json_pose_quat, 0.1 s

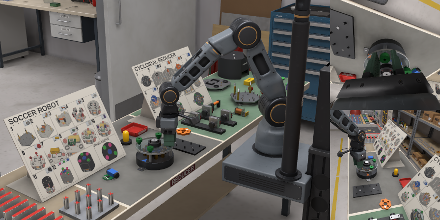R 374 240 93, 0 -1 -100, -41 91 -1, 29. Base. Camera -543 1677 899, 51 -78 -37, -84 -54 -2
{"arm": {"position": [0.374, 0.240, 0.093], "rotation": [0.002, 0.210, -0.978, 0.003], "gripper": 0.029}, "base": [0.000, 0.000, 0.000]}

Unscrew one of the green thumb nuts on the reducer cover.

{"arm": {"rotation": [0.002, 0.188, -0.982, 0.003], "gripper": 0.038}}
